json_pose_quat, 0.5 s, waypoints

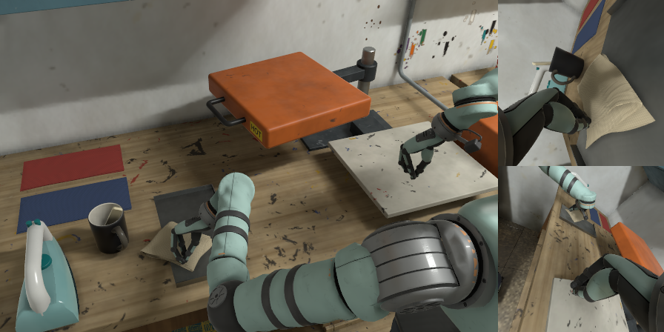R 386 -44 178, -6 -9 -99, 57 82 -11, 0, tips 9 36 104, 18 40 105, 3 43 105. L 455 476 19, -28 24 -93, -39 -91 -12, 0, tips 10 -37 104, 17 -38 104, 3 -41 106. Camera -271 556 832, 75 -24 -61, -32 -95 -1
{"right": {"position": [0.386, -0.044, 0.178], "rotation": [0.018, -0.298, -0.953, 0.050], "gripper": 0.000, "thumb": [0.009, 0.036, 0.104], "index": [0.018, 0.040, 0.105], "middle": [0.003, 0.043, 0.105]}, "left": {"position": [0.455, 0.476, 0.019], "rotation": [0.092, -0.965, 0.185, 0.163], "gripper": 0.000, "thumb": [0.010, -0.037, 0.104], "index": [0.017, -0.038, 0.104], "middle": [0.003, -0.041, 0.106]}}

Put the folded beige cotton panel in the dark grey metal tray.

{"right": {"thumb": [0.010, 0.040, 0.103], "index": [0.018, 0.040, 0.104], "middle": [0.003, 0.042, 0.105]}, "left": {"position": [0.457, 0.469, 0.019], "rotation": [0.082, -0.970, 0.163, 0.163], "thumb": [0.014, -0.048, 0.101], "index": [0.016, -0.031, 0.101], "middle": [0.004, -0.035, 0.103]}}
